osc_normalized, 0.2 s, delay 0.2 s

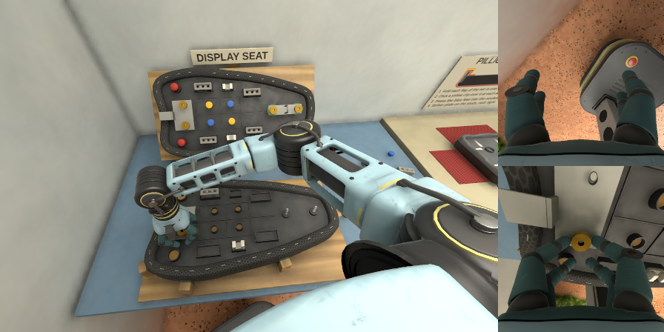R 397 27 890, -8 2 -100, -23 -97 0, 27, tips 18 -22 131, 19 22 131, -19 15 130, -19 -15 130. L 64 319 485, 0 0 -100, 48 -88 0, 112, tips 19 66 131, 19 -66 131, -19 -66 131, -19 66 131. Base. Head -29 50. Camera 120 -36 1452, 56 -31 -77, -48 -88 0

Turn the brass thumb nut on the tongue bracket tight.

[0.026, -0.036, 0.004, 0.000, 0.000, 0.650, 0.43, 0.000, 0.020, 0.000, 0.000, -0.024, -0.003, 0.000, -0.016, 0.003, 0.000, 0.016, 0.003, 0.000, 0.000, 0.000, 0.000, 0.000, 0.000, -1.00, 0.000, 0.000, 0.000, 0.000, 0.000, 0.000, 0.000, 0.000, 0.000, 0.000, 0.000, 0.000, 0.000, 0.000, 0.000, 0.000, 0.000]
